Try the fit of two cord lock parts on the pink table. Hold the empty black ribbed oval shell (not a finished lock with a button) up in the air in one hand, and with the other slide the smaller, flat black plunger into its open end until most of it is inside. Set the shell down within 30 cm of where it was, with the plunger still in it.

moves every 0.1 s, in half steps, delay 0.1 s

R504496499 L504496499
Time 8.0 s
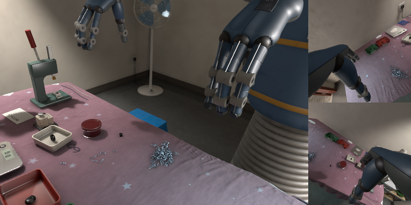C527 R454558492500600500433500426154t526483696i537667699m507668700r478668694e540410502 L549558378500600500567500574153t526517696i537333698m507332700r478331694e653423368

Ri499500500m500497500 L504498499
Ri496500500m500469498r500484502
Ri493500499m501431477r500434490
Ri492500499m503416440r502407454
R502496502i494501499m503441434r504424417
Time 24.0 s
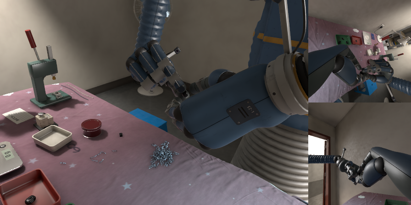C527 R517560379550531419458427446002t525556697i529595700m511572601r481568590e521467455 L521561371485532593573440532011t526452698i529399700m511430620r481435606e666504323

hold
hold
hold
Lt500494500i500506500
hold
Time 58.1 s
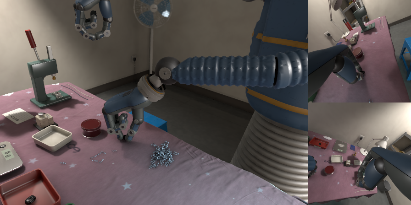C527 R442556489500600500408500462000t529562675i534584678m511570609r481567597e541408533 L477630430497600501598503481000t526444698i530409701m511428601r481431590e614543392

Lt500506500i499492500m500501503r500501502
L504494501t500511500i498488499r500502508
Lt500506500i499491499m500502511r500502508
Li499496500m500501507r500501509
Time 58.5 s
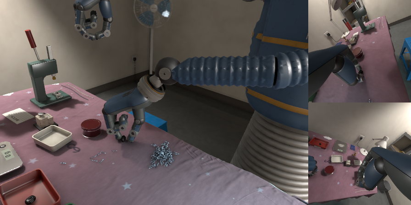C527 R442556489500600500408500462000t529562675i534584678m511570609r481567597e541408533 L477630430497600501598503481011t526452698i529400700m511429604r481433595e614543392

Lm500501511r500502508
L504488501m500500508r500502507
L504468501m499500508e487476506
L508442501r500501502e490460485
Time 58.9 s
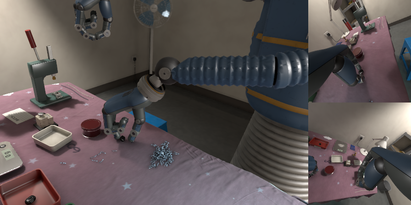C527 R442556489500600500408500462000t529562675i534584678m511570609r481567597e541408533 L477629430497600501598503481012t526452698i528398700m511430618r481435605e614542391

L522410500
L536392500
R504496499500500500500 L542386499
L540402500
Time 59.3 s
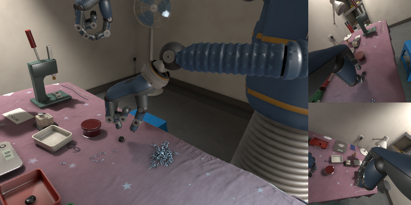C527 R443556489500600500408500462000t529562675i534584678m511570609r481567597e540408533 L480614430495600500598505481012t526452698i528398700m510430620r481436606e616534379

L530430499
L518458501i501500500
L510480500
hold
